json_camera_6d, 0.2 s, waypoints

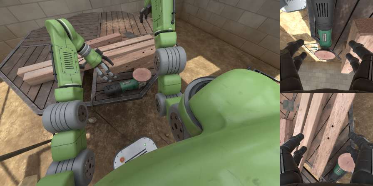R 67 -384 541, 1 12 99, 73 68 -9, 103, tips 18 -60 147, 18 59 147, -18 60 146, -18 -60 147. L -167 -123 551, 48 40 78, -31 -75 58, 104, tips 18 60 147, 18 -60 146, -18 -60 147, -18 60 147. Camera 574, 0 -54 -84
{"right": {"position": [0.067, -0.384, 0.541], "rotation": [0.683, -0.726, 0.084, 0.731, 0.677, -0.087], "gripper": 0.103, "thumb": [0.018, -0.060, 0.147], "index": [0.018, 0.059, 0.147], "middle": [-0.018, 0.060, 0.146], "ring": [-0.018, -0.060, 0.147]}, "left": {"position": [-0.167, -0.123, 0.551], "rotation": [-0.820, 0.520, 0.241, -0.306, -0.752, 0.583], "gripper": 0.104, "thumb": [0.018, 0.060, 0.147], "index": [0.018, -0.060, 0.146], "middle": [-0.018, -0.060, 0.147], "ring": [-0.018, 0.060, 0.147]}}

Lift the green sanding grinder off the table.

{"right": {"position": [0.046, -0.381, 0.519], "rotation": [0.660, -0.747, 0.085, 0.752, 0.657, -0.062], "gripper": 0.104, "thumb": [0.018, -0.060, 0.147], "index": [0.018, 0.060, 0.147], "middle": [-0.018, 0.060, 0.146], "ring": [-0.018, -0.060, 0.147]}, "left": {"position": [-0.159, -0.109, 0.565], "rotation": [-0.809, 0.530, 0.252, -0.296, -0.739, 0.605], "gripper": 0.104, "thumb": [0.018, 0.060, 0.146], "index": [0.018, -0.059, 0.147], "middle": [-0.018, -0.059, 0.147], "ring": [-0.018, 0.060, 0.147]}}
